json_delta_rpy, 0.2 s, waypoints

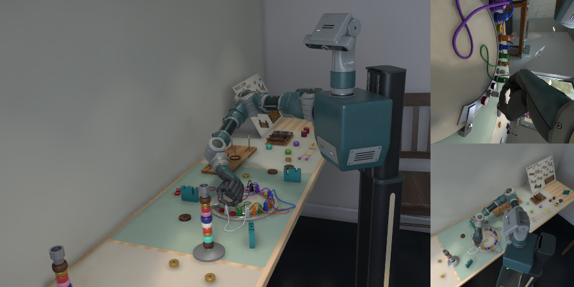R 424 -60 43, 47 58 -66, -79 62 -1, 0, tips 17 41 106, 19 51 108, 7 46 62, -10 43 56, -22 42 51. Base. Camera 679 1215 699, -17 -93 -32, -98 20 -6

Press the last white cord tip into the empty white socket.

{"arm": {"position": {"x": 0.4, "y": -0.7, "z": -5.4}, "rotation": {"roll": 0.0, "pitch": 0.1, "yaw": 0.0}, "thumb": {"thumb_x": 5.1, "thumb_y": 24.6, "thumb_z": -19.0}, "index": {"index_x": 6.1, "index_y": -23.1, "index_z": -20.1}, "middle": {"middle_x": 0.0, "middle_y": 0.0, "middle_z": 0.2}, "ring": {"ring_x": -0.1, "ring_y": 0.2, "ring_z": -0.1}, "little": {"little_x": 0.4, "little_y": -0.1, "little_z": 0.1}}}
